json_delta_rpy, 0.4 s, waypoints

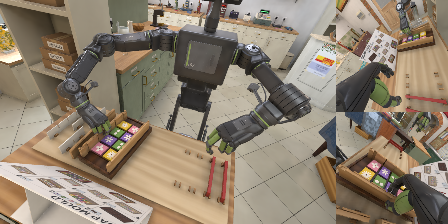R 518 -333 86, -4 3 -100, 17 98 2, 22, tips 15 28 124, 24 66 126, 6 65 126, -10 40 66, -21 39 60. L 557 155 250, 0 0 -100, -47 88 0, 60, tips 15 -9 125, 24 -84 125, 6 -84 126, -10 -40 66, -21 -39 59. Base. Camera 926 52 647, -75 -18 -64, -31 95 10

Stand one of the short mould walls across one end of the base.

{"right": {"position": {"x": -9.0, "y": -5.6, "z": 37.5}, "rotation": {"roll": -0.3, "pitch": -0.3, "yaw": 1.0}, "grip": 0.26, "thumb": {"thumb_x": 0.0, "thumb_y": -2.0, "thumb_z": 1.0}, "index": {"index_x": 0.0, "index_y": 2.0, "index_z": 0.0}, "middle": {"middle_x": 0.0, "middle_y": 2.0, "middle_z": 0.0}, "ring": {"ring_x": -0.1, "ring_y": 0.6, "ring_z": -0.5}, "little": {"little_x": 0.5, "little_y": 0.5, "little_z": -0.4}}, "left": {"position": {"x": -0.1, "y": 0.1, "z": 0.0}, "thumb": {"thumb_x": 0.1, "thumb_y": 0.3, "thumb_z": 0.0}, "index": {"index_x": 0.0, "index_y": -0.2, "index_z": 0.0}, "middle": {"middle_x": 0.2, "middle_y": -0.4, "middle_z": -0.1}, "ring": {"ring_x": 0.0, "ring_y": -0.1, "ring_z": -0.1}, "little": {"little_x": 0.2, "little_y": 0.0, "little_z": 0.1}}}
